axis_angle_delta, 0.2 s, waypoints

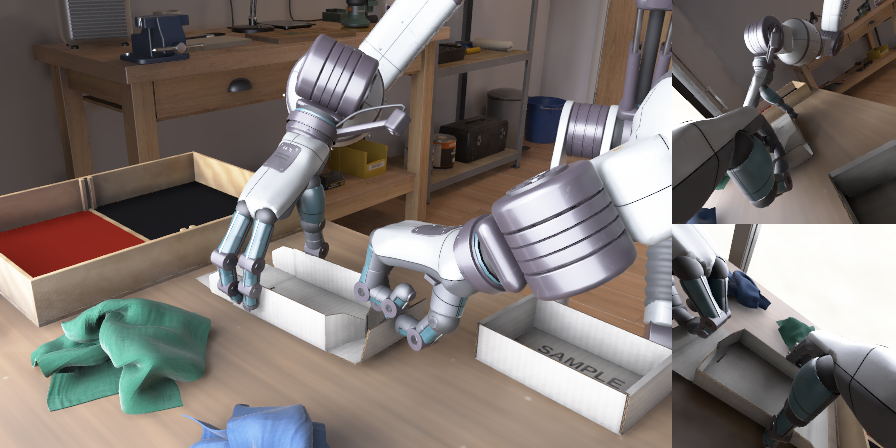R 601 -372 34, 0 -1 -100, 95 -33 0, 100, tips 19 -6 154, 29 115 155, 5 115 155. L 663 -209 36, -13 -30 -95, 38 87 -32, 0, tips 24 -48 133, 28 -66 136, 8 -54 86. Camera 1245 -22 401, -85 -37 -38, -40 92 0

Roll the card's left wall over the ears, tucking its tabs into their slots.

right position: 0.0 0.1 -0.9; rotation: -0.38 -0.91 -0.19 0.5; gripper: 8.7; thumb: 0.3 1.8 0.3; index: 0.0 -1.1 0.1; middle: 0.0 -0.7 0.0
left position: -0.3 -1.1 1.1; rotation: 0.93 -0.37 -0.07 7.0; thumb: 0.1 -1.1 -0.5; index: 0.2 1.0 -0.6; middle: 0.0 0.0 -0.4
